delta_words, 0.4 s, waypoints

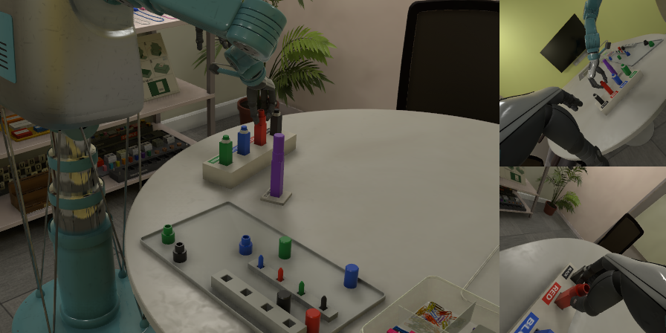R 40 625 1534, 1 100 0, 56 0 83, 20, tips 15 30 124, 21 65 126, 4 64 125. L -97 513 1802, 19 97 -17, -71 26 66, 96, tips 15 12 123, 21 -106 124, 4 -106 125. Base. Camera 747, 1 45 89, 100 -2 0

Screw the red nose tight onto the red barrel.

R away 1 cw 25 close 15t502517495i499487496m500495498 B500500500
